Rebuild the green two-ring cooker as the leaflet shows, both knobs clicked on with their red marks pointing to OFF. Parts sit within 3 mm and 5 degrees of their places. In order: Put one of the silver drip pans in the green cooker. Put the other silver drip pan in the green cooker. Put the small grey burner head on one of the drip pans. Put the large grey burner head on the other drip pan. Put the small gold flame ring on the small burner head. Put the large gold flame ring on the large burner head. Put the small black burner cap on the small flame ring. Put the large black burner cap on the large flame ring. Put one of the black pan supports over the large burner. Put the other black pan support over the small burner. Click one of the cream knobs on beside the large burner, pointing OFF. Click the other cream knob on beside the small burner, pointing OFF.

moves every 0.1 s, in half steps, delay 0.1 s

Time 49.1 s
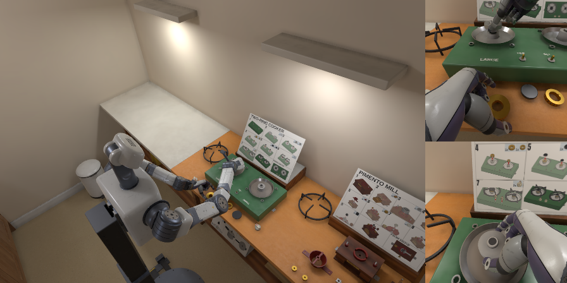C541 R498839576469580552586500551035t515513624i515580625m506545563r490543556l478542551e473787458 L456856533552581471451500413052t515499624i515407626m506456574r490460566l479460559e346792555

R502510501e502494504
R500512500e500498503
R500510500e499498502
R500510500e498498503
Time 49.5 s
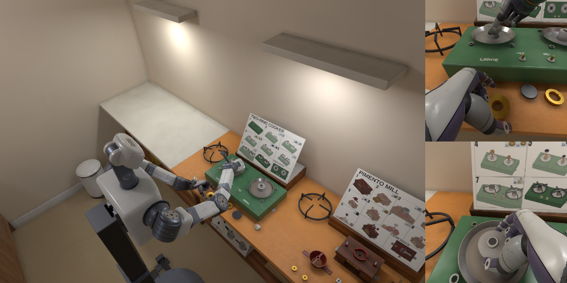C541 R498841576469580552586500551035t515513624i515580625m506545563r490543556l478542551e473786459 L456856533552581471451500413052t515499624i515407626m506456574r490460566l479460559e346792555

R500512500e498496503
R500512500e498496503
R500508500e498498503
Rt501518498
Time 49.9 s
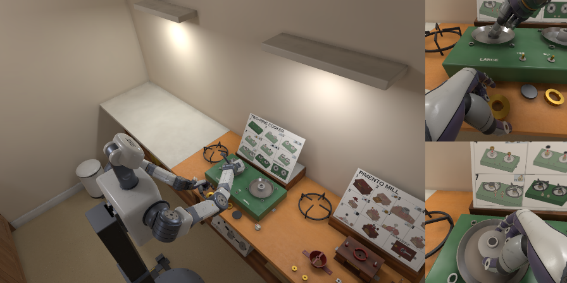C541 R498843576469580552586500551035t516512624i515580625m506545563r490543556l478542551e473786460 L456856533552581471451500413052t515499624i515407626m506456574r490460566l479460559e346792555

hold
L500502500
hold
R500500500500500500500
Rt500519498
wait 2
R500502500t500515498i501486498
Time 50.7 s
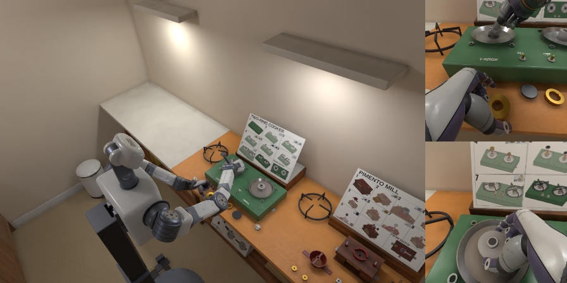C541 R498843576469580552586500551035t516512625i515580625m506545563r490543556l478542551e473786459 L456856533552581471451500413052t515499624i515407626m506456574r490460566l479460559e346792555

Rt500506500i501495500
R498504499t500499500i500501500
Rt500497500i500503500
Rt500495500i500504500
Rt500492500i500508500m500499505r500499504l500499501
Rt499494500m500499506l501498505
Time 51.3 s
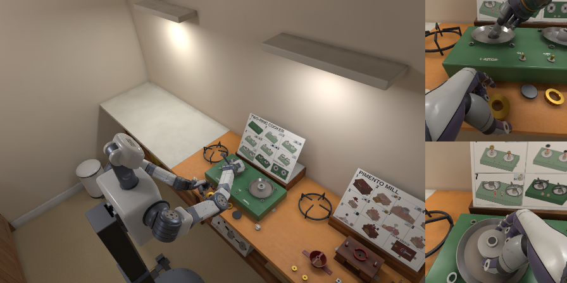C541 R498843576469580552586500551040t516509625i515583625m506545563r490543556l478542551e473786459 L456856533552581471451500413052t515499624i515407626m506456574r490460566l479460559e346792555

Rt499497500i500504500m500500506r500497504l500498504
Rm500500506r500499505l501499505
Rt500501500m500500505r500499505l500499504e507492500
R500496500i500499500r500501503l501499504
